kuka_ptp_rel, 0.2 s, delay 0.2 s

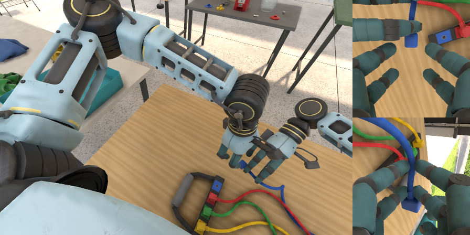R joints 77 29 -92 77 132 -100 -111, 362 -74 136, -78 28 -56, -52 20 83, 4, tips 19 -9 132, 19 11 132, -19 8 132, -19 -10 132. L joints 109 25 -107 117 -83 62 -111, 375 -14 168, 7 -21 -98, -93 35 -14, 32, tips 18 23 131, 19 -25 131, -19 -24 131, -19 24 131. Torso joints 715. Base. Camera 119 38 589, 53 31 -79, 51 -86 0

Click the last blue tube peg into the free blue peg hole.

R: PTP_REL {A1 0.01, A2 0.00, A3 0.02, A4 0.11, A5 0.03, A6 0.06, A7 0.09}
R: GRIP(0.0)
L: PTP_REL {A1 -0.24, A2 -0.26, A3 -0.15, A4 -0.23, A5 -0.25, A6 -0.17, A7 0.10}
L: GRIP(19.8)
L: SET_thumb({thumb_x 0.0, thumb_y -2.6, thumb_z 0.0})
L: SET_index({index_x 0.0, index_y 2.4, index_z 0.0})
L: SET_middle({middle_x 0.0, middle_y 3.0, middle_z 0.0})
L: SET_ring({ring_x 0.0, ring_y -3.0, ring_z 0.0})
